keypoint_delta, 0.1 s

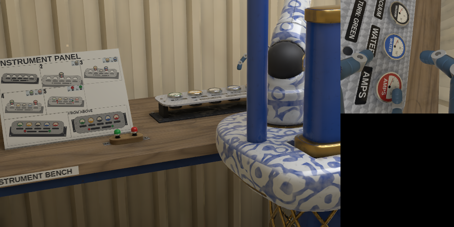R 283 437 2011, -72 68 14, -5 -25 97, 77, tips 0 -47 147, 39 23 146, -41 24 147. Base. Camera 554, -1 28 96, 100 4 0

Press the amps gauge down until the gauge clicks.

R497512495498496502503505495t500501500i501500500m501500500 B500500500
